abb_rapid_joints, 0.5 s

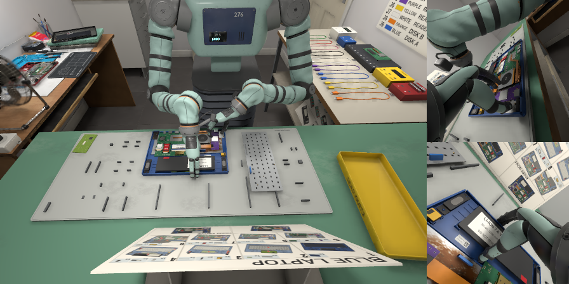R joints 31 15 -22 103 41 -108 66, 511 -123 22, -6 0 -100, 100 2 -6, 77, tips 13 -5 105, 18 84 106, 3 84 105. L joints 27 22 -47 118 44 -66 24, 374 -51 34, 16 -26 -95, -49 82 -30, 44, tips 13 -11 104, 18 -68 105, 3 -68 105. Torso joints 242. Base. Camera 928 -59 581, -68 -1 -73, 1 100 -1
T_ROB_R: MoveAbsJ [31.0,14.9,-22.2,103.5,41.0,-108.1,66.3], vmax, fine, tool0;
T_ROB_R: g_MoveTo 77.1;
T_ROB_R: Set_thumb [12.6,-5.5,104.7];
T_ROB_R: Set_index [17.8,84.2,105.6];
T_ROB_R: Set_middle [3.2,84.2,105.2];
T_ROB_L: MoveAbsJ [26.7,22.5,-47.1,118.4,44.0,-66.5,24.4], vmax, fine, tool0;
T_ROB_L: g_MoveTo 43.8;
T_ROB_L: Set_thumb [12.7,-11.1,104.2];
T_ROB_L: Set_index [17.7,-67.6,105.3];
T_ROB_L: Set_middle [3.5,-67.6,105.1];
Set_torso [242.2];
Set_base [0.0,0.0,0.0];

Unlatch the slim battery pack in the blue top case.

T_ROB_R: MoveAbsJ [32.0,14.6,-21.2,105.2,43.3,-112.1,67.8], vmax, fine, tool0;
T_ROB_R: g_MoveTo 77.4;
T_ROB_R: Set_thumb [12.6,-5.3,104.8];
T_ROB_R: Set_index [17.9,84.4,105.6];
T_ROB_R: Set_middle [3.2,85.0,105.1];
T_ROB_L: MoveAbsJ [27.2,22.5,-46.7,119.7,44.6,-68.1,25.5], vmax, fine, tool0;
T_ROB_L: g_MoveTo 47.1;
T_ROB_L: Set_thumb [13.1,-8.4,104.4];
T_ROB_L: Set_index [17.7,-67.3,105.7];
T_ROB_L: Set_middle [3.5,-67.4,105.2];
